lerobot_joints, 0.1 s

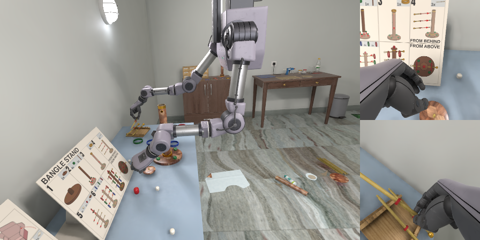R joints 33 5 55 8 -52 -6, 661 -318 878, 0 0 -100, 100 3 0, 3, tips 15 39 124, 21 56 125, 5 56 125, -12 43 55, -28 40 51. L joints 1 5 89 22 -49 28, 511 240 830, 13 -54 -83, -93 -36 10, 18, tips 15 -32 124, 22 -64 125, 5 -65 125, -11 -40 65, -27 -37 59. Torso joints 564. Base. Camera 253 1069 1380, 6 -93 -36, -100 -3 -7
{"right_j1.pos": 33.2, "right_j2.pos": 5.4, "right_j3.pos": 55.1, "right_j4.pos": 8.2, "right_j5.pos": -51.6, "right_j6.pos": -6.4, "right_grip.pos": 3, "right_thumb_x.pos": 14.6, "right_thumb_y.pos": 38.7, "right_thumb_z.pos": 124.0, "right_index_x.pos": 21.2, "right_index_y.pos": 56.3, "right_index_z.pos": 125.4, "right_middle_x.pos": 5.0, "right_middle_y.pos": 56.3, "right_middle_z.pos": 124.7, "right_ring_x.pos": -11.8, "right_ring_y.pos": 43.0, "right_ring_z.pos": 55.3, "right_little_x.pos": -27.6, "right_little_y.pos": 39.5, "right_little_z.pos": 50.7, "left_j1.pos": 0.8, "left_j2.pos": 5.4, "left_j3.pos": 88.9, "left_j4.pos": 21.8, "left_j5.pos": -48.5, "left_j6.pos": 27.9, "left_grip.pos": 19, "left_thumb_x.pos": 15.1, "left_thumb_y.pos": -31.5, "left_thumb_z.pos": 123.6, "left_index_x.pos": 22.0, "left_index_y.pos": -63.8, "left_index_z.pos": 124.7, "left_middle_x.pos": 5.0, "left_middle_y.pos": -64.8, "left_middle_z.pos": 124.5, "left_ring_x.pos": -11.3, "left_ring_y.pos": -40.1, "left_ring_z.pos": 64.6, "left_little_x.pos": -27.0, "left_little_y.pos": -37.5, "left_little_z.pos": 58.7, "t1.pos": 563.7, "forward.pos": 0.0, "left.pos": 0.0, "turn_left.pos": 0.0}

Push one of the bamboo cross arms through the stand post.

{"right_j1.pos": 32.7, "right_j2.pos": 5.2, "right_j3.pos": 55.7, "right_j4.pos": 8.1, "right_j5.pos": -51.8, "right_j6.pos": -6.2, "right_grip.pos": 0, "right_thumb_x.pos": 16.7, "right_thumb_y.pos": 54.2, "right_thumb_z.pos": 118.0, "right_index_x.pos": 20.2, "right_index_y.pos": 47.2, "right_index_z.pos": 121.9, "right_middle_x.pos": 5.0, "right_middle_y.pos": 49.6, "right_middle_z.pos": 121.7, "right_ring_x.pos": -11.6, "right_ring_y.pos": 42.2, "right_ring_z.pos": 55.8, "right_little_x.pos": -27.4, "right_little_y.pos": 39.6, "right_little_z.pos": 50.6, "left_j1.pos": 0.4, "left_j2.pos": 5.6, "left_j3.pos": 89.2, "left_j4.pos": 21.9, "left_j5.pos": -48.6, "left_j6.pos": 27.9, "left_grip.pos": 23, "left_thumb_x.pos": 15.0, "left_thumb_y.pos": -27.8, "left_thumb_z.pos": 124.2, "left_index_x.pos": 22.1, "left_index_y.pos": -66.1, "left_index_z.pos": 125.2, "left_middle_x.pos": 5.0, "left_middle_y.pos": -66.2, "left_middle_z.pos": 125.5, "left_ring_x.pos": -11.3, "left_ring_y.pos": -39.6, "left_ring_z.pos": 66.1, "left_little_x.pos": -27.4, "left_little_y.pos": -37.6, "left_little_z.pos": 59.0, "t1.pos": 563.7, "forward.pos": -8.3, "left.pos": 5.1, "turn_left.pos": 0.0}
